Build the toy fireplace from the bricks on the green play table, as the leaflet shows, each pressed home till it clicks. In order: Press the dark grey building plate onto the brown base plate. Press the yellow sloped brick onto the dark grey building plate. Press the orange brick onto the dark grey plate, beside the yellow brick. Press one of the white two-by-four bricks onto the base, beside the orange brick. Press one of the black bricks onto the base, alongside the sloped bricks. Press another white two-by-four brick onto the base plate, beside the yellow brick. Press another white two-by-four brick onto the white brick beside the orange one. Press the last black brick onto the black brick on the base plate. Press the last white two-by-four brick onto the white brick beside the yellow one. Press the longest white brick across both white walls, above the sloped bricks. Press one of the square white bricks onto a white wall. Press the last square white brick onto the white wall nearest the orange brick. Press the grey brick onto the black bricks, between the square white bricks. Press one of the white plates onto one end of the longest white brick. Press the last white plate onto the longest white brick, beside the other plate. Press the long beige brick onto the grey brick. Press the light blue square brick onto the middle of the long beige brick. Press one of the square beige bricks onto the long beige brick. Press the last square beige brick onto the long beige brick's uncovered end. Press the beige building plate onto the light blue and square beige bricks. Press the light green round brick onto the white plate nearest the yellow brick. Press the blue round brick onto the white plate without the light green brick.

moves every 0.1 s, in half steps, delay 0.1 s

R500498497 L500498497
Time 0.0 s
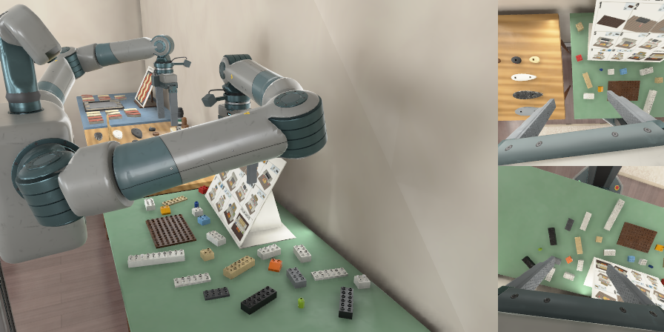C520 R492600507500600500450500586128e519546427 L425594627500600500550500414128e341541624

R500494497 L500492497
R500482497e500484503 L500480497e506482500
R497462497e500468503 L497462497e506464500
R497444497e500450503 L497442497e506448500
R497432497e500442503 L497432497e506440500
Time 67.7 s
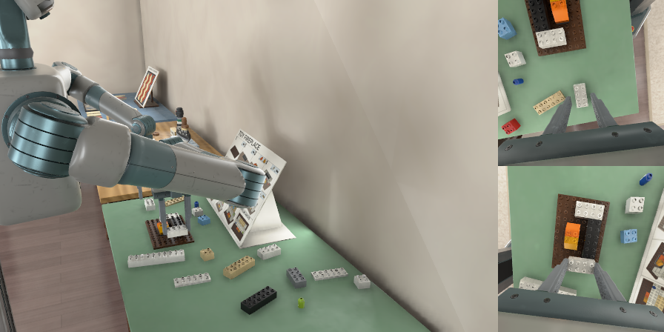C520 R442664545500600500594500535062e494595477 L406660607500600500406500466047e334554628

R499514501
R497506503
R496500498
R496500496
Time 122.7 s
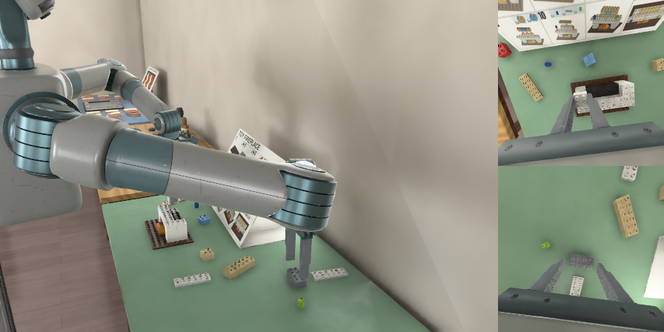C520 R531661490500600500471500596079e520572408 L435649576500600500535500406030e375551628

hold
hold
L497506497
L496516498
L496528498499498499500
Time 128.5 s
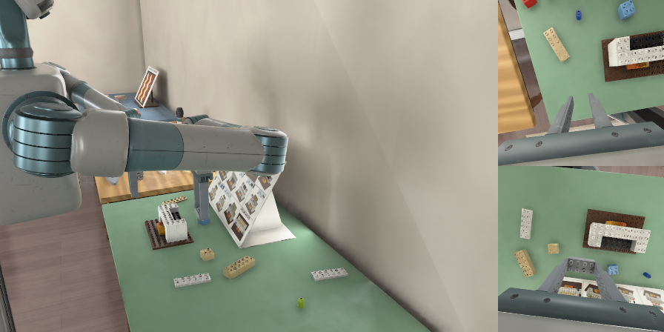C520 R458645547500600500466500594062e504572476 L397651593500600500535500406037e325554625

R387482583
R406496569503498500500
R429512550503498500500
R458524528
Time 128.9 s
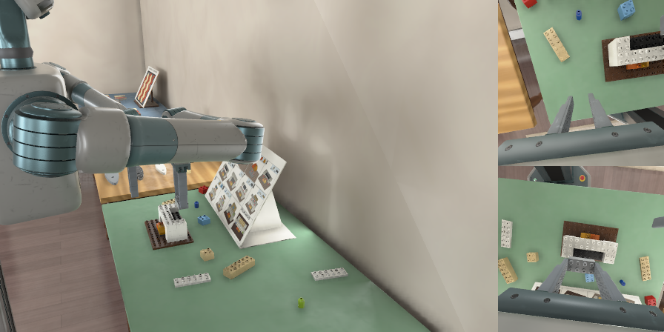C520 R442644559500600500465500594062e492572490 L397651593500600500535500406037e325554625

R480526513
R493522504
R496516498
R497512497
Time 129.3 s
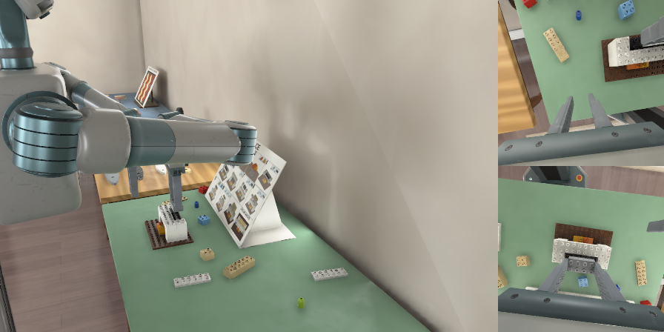C520 R440648561500600500465500594062e490574492 L397651593500600500535500406037e325554625

R500508497500500500500
R500504497
hold
hold
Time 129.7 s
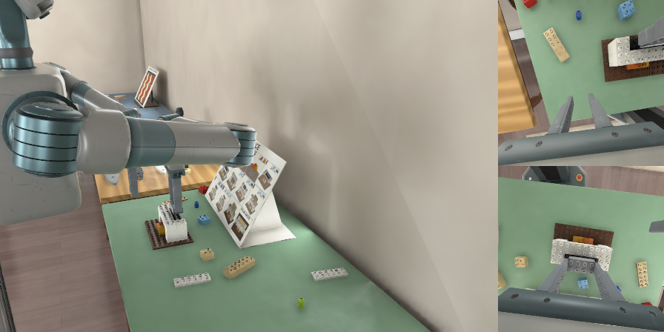C520 R440649561500600500465500594062e490575492 L397651593500600500535500407037e325554625

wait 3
R500498497
L500498497
hold
R500498497
hold
L499498496
hold
hold
R500506497
R502514496
R500528494
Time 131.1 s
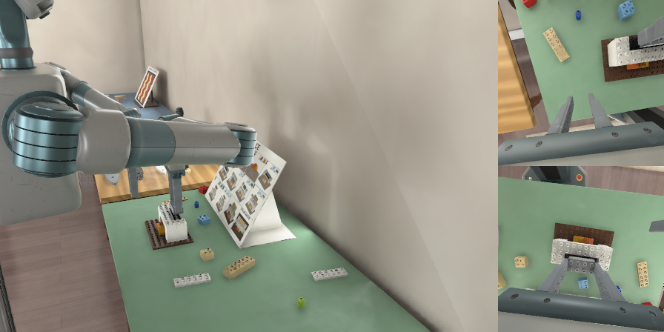C520 R440649561500600500465500594062e490575492 L397651592500600500535500406037e325554625

R499534496
R496534496
R496526496
R496514498
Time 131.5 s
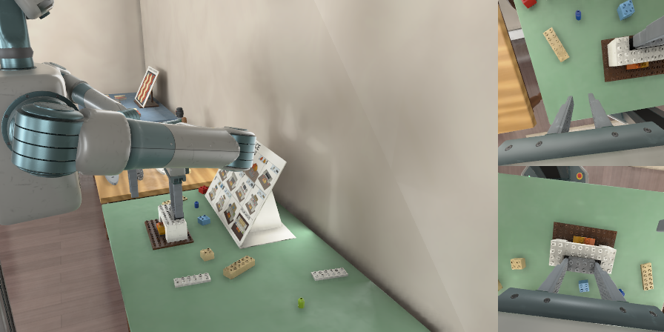C520 R440655561500600500465500594062e489579492 L397651592500600500535500406037e325554625

R496504501
R496498498
R496498493
R502500493
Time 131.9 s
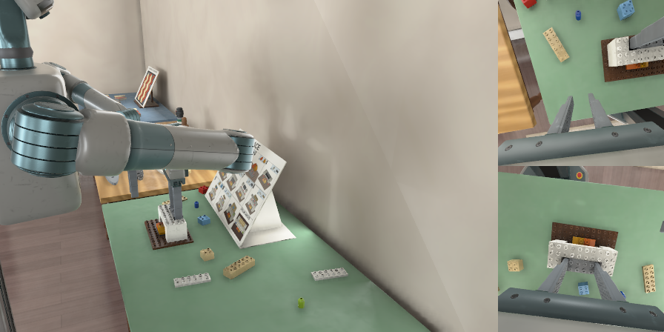C520 R440656561500600500465500594062e489579492 L397651592500600500535500406037e325554625

R506500495
R504500499
R500502503
R497508503
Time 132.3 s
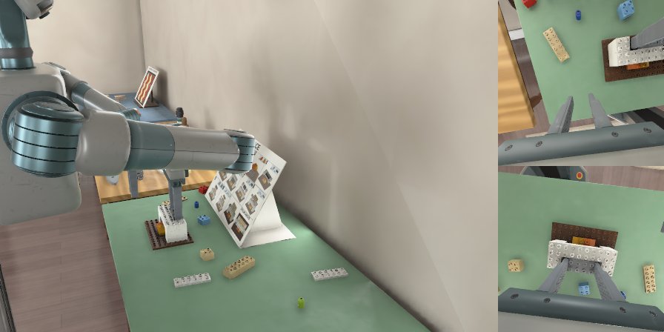C520 R440656560500600500465500594062e489579491 L397651592500600500535500407037e325554625

R499514499
R499520496
R499526496
hold
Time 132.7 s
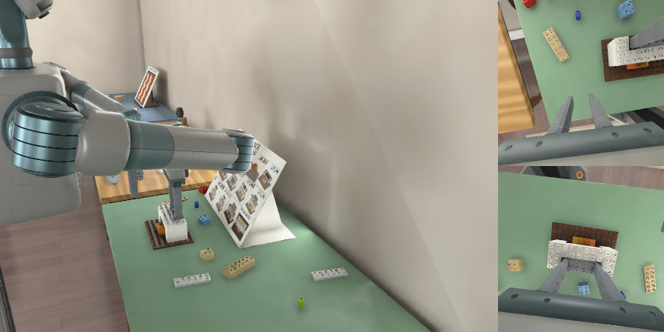C520 R440657561500600501465500594062e489579492 L397651592500600500535500406037e325554625

hold
hold
R499510496
R499500496500500500510
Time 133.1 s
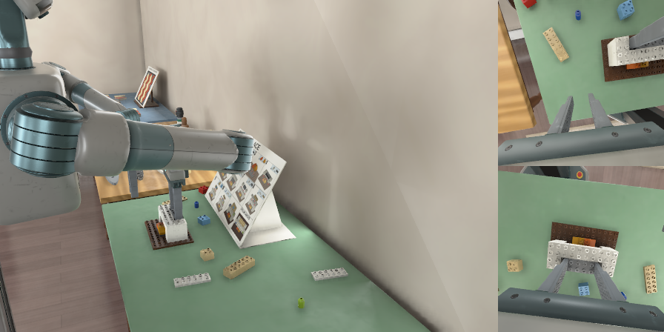C520 R440657561500600500465500594062e489579492 L397651592500600500535500406037e325554625

R499498496500500500507
hold
hold
R497492497
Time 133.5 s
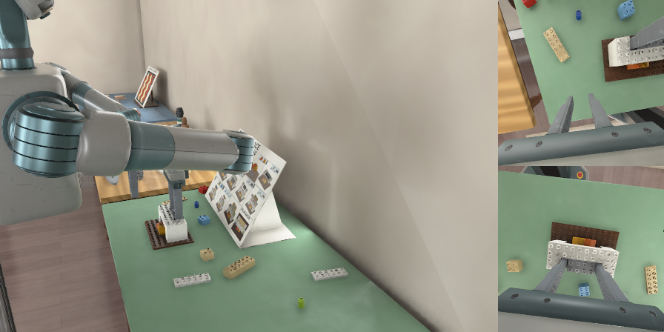C520 R440657560500600500465500594069e489579492 L397651592500600500535500406037e325554625

R499484499
R500474500
R500466500
R500464494
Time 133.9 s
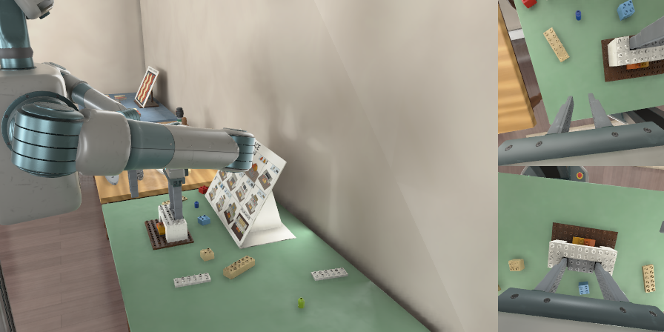C520 R440654561500600500465500594069e489578492 L397651592500600500535500406037e325554625

R504462478500502500500
R511462455
R522472423500502500500
R532486395500502500460
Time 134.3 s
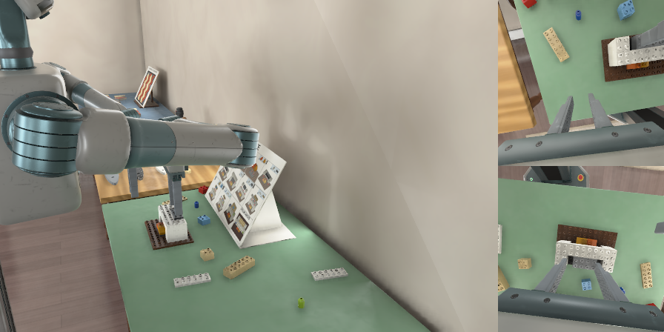C520 R441649555500600500466500594069e493575488 L397651592500600500535500406037e325554625

R536496376500504500500
R539502367499504501500
R540504365499504501500
R538506363499504501500
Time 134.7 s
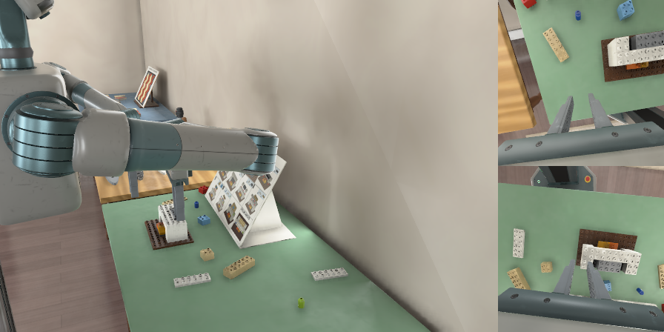C520 R447648536500600501468499595029e505575473 L397651592500600500535500406037e325554625

R538510363
R538514363497504500500
R538518363497504500500
R538520366497504500500
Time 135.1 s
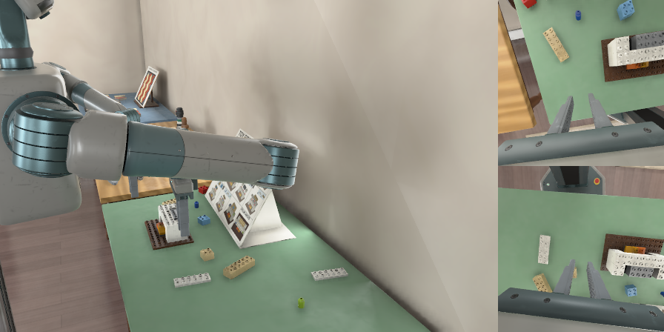C520 R454651515500600501469499595029e513576455 L397651592500600500535500407037e325554625

R538522366499504501500
R536524370
R528530394
R520536423499502499500
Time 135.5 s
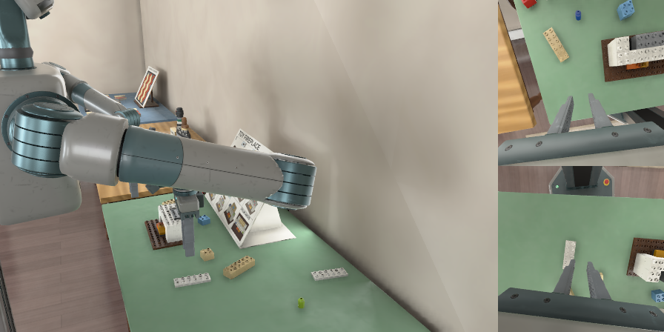C520 R459654495500600501471499596029e518578434 L397651592500600500535500406037e325554625

R512536457499502499500
R505530479
R502520490
hold
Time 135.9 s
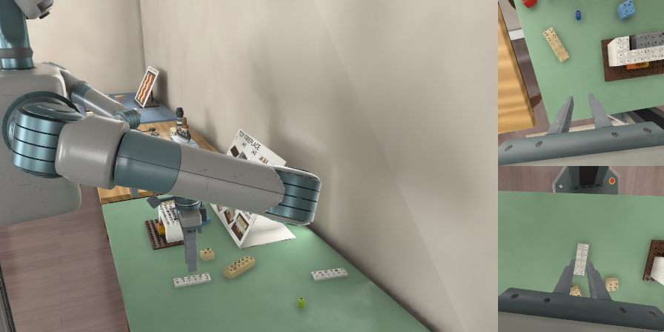C520 R461660490500600500472500596029e518581428 L397651593500600500535500407037e325554625

hold
R499500499
hold
hold
hold
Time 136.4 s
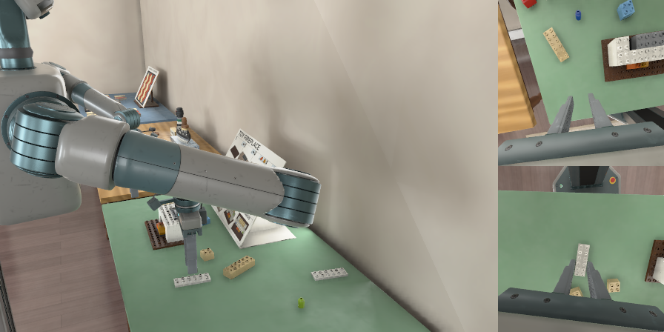C520 R461660490500600500472500596029e518582428 L397651592500600500535500406037e325554625

R500522500
R499544501
R499552501
R499546499
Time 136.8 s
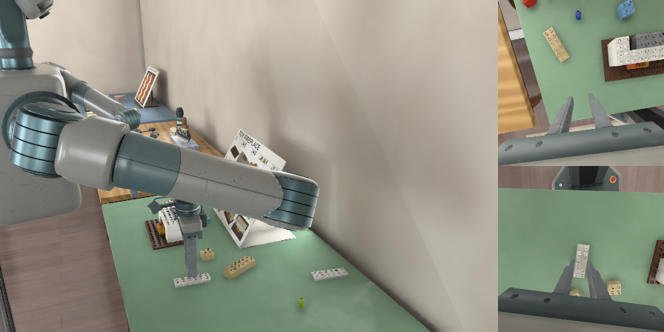C520 R461665490500600500472500596029e517585428 L397651592500600500535500406037e325554625

R499528499
hold
hold
R500500497500498500471
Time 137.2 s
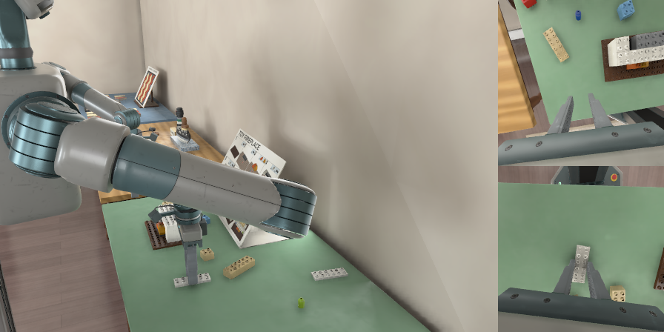C520 R461669490500600500472500596029e516587428 L397651592500600500535500406037e325554625

hold
hold
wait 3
R499490499
R499478499
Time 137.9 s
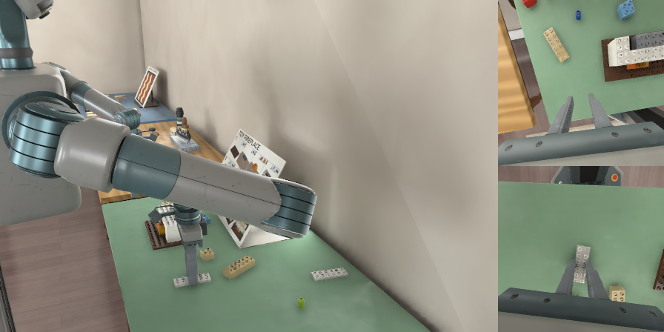C520 R461669490500600500471500596024e516587428 L397651592500600500535500407037e325554625

R499458499
R497446500501502501500
R494442508500508500500
R491444519500518500500
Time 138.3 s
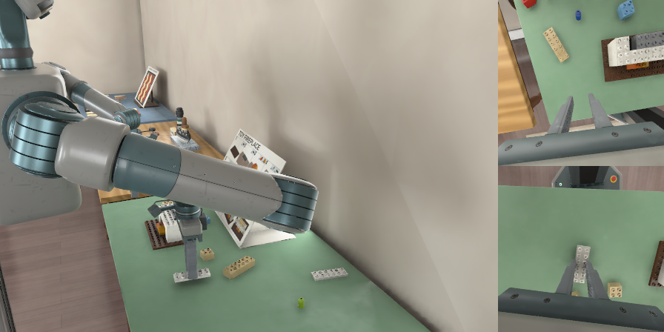C520 R461663490500600500472500596024e517583428 L397651592500600500535500406037e325554625

R483454537500530500500
R478464550500540500500
R474472558500546500500
R471476561500548500500
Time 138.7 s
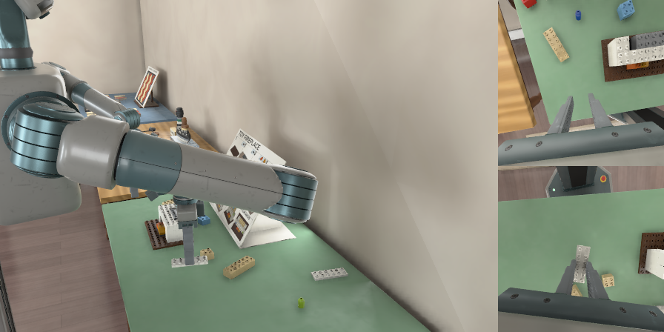C520 R458656496500600500488500599024e516582437 L397651592500600500535500407037e325554625

R470476562501548499500
R470476562501548499500
R470478562503548500500
R470478562501550501500
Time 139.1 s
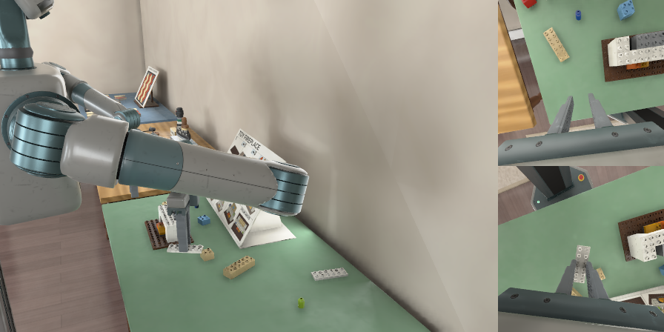C520 R454652507500600500514500599024e513584448 L397651592500600500535500406037e325554625

R470478562501550501500
R470478562500550500500
R473478562501550499500
R471480564501548499500
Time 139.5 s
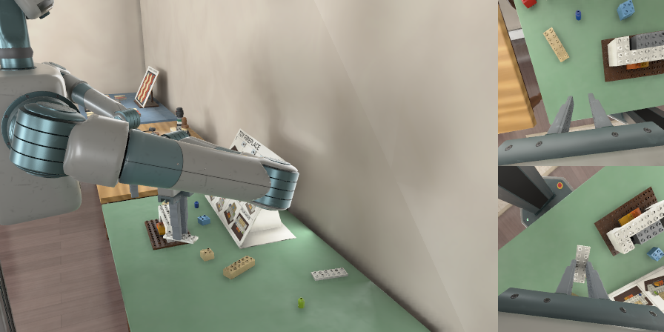C520 R449649517500600499541501591024e509586459 L397651592500600500535500406037e325554625

R471480561501548499500
R470482562503550500500
R471484561503550500500
R470484562500550500500
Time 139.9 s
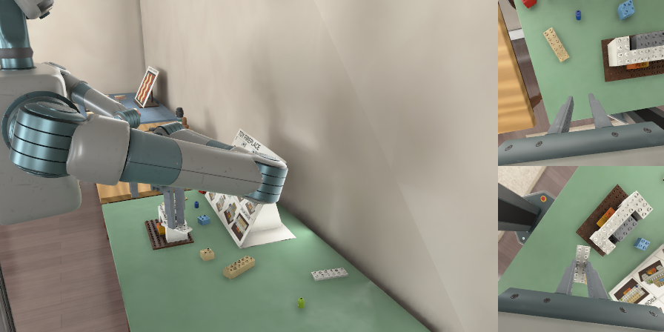C520 R445646527500600500564500577024e504587468 L397651592500600500535500406037e325554625

R470484562500548500500e463496560
R470484562500548500500e467480562
R473486562501550499500e471466561
R473488560503548500500e470470557
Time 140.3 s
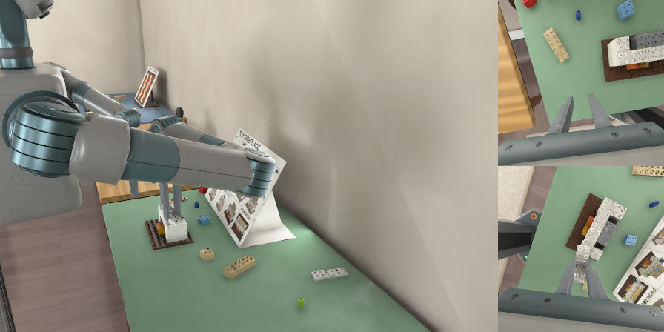C520 R440644537500600499582500557024e498585478 L397651592500600500535500406037e325554625

R476500551503540500500
R481514539503530500500
R489522521
R494524511500510500500
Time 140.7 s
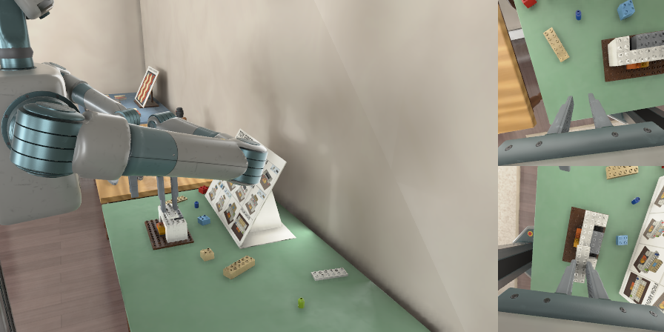C520 R437645546500600500593500538024e494584484 L397651592500600500535500407037e325554625

R497522503
R499518499500502500500
R500512497
R500508497
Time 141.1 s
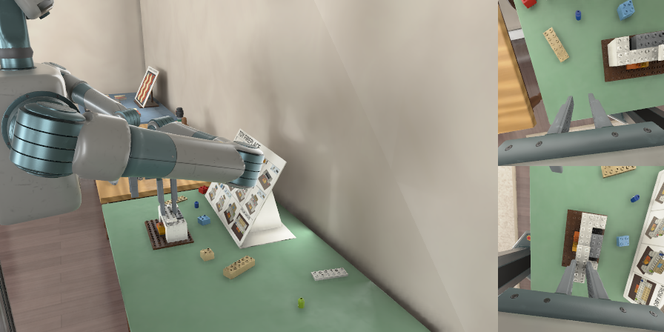C520 R436648547500600500594500535024e493586484 L397651592500600500535500406037e325554625

hold
hold
hold
hold
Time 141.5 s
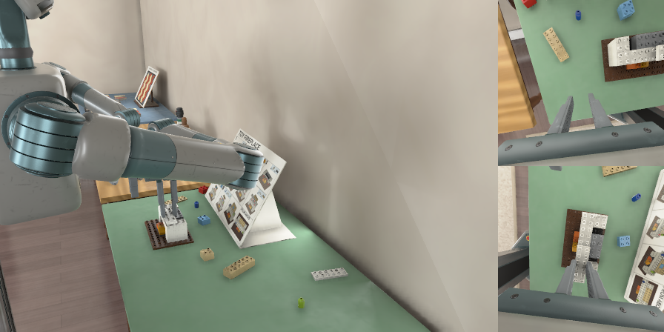C520 R437649547500600500594500535024e493586484 L397651592500600500535500406037e325554625

R500506497
R500512497
R500516497
R499516499
R497510500
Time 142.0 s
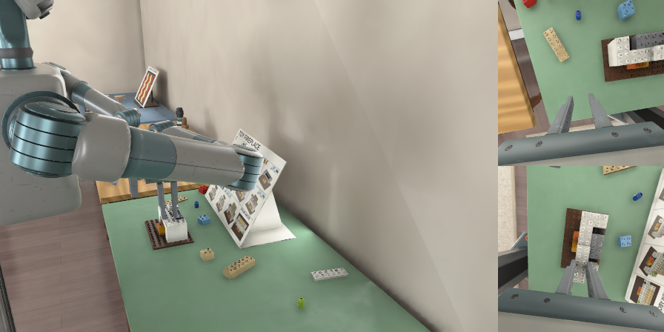C520 R437652547500600500594500535024e493587483 L397651592500600500535500406037e325554625

R496502501
R496498498
R496500493
R502500493
